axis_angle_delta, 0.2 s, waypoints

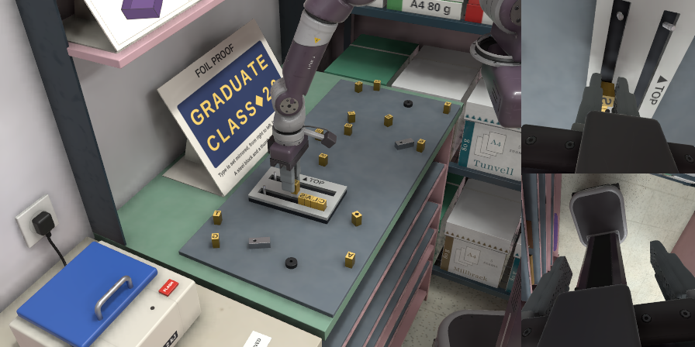R 236 -98 1153, 0 0 -100, 0 -100 0, 94. L -21 618 941, 0 1 -100, 93 -36 0, 17. Base. Camera -1059 507 1783, 78 13 -61, 12 -99 -7

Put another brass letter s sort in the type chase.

right position: 0.0 0.0 0.0; rotation: 0.68 0.42 0.60 0.1
left position: -0.1 0.0 -1.0; gripper: 0.0
base: 0.0 0.0 -0.1
